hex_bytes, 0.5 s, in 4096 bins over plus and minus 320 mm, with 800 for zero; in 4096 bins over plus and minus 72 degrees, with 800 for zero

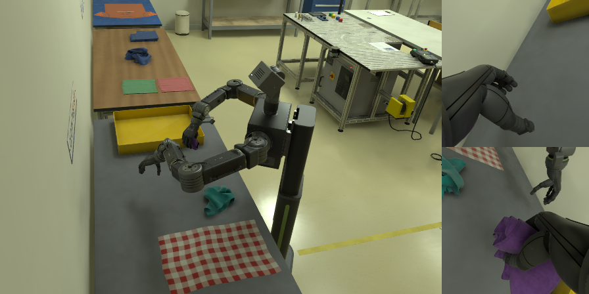R -85 1088 1607, 0 100 0, -55 0 -84, 18, tips 13 24 104, 18 55 105, 4 54 105, -11 50 103, -23 51 92. L -267 1107 1391, -4 100 0, 97 4 -24, 64, tips 12 -1 104, 18 -77 105, 3 -78 105, -10 -77 102, -23 -79 90. Base. Camera 1236, 4 56 83, 100 -6 0

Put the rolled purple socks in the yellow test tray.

8018098067FC7FD802C808037F78047F98038017FE80A802800800800800800800800800800800800800358800800800800800800800800800800800800800800800800800800
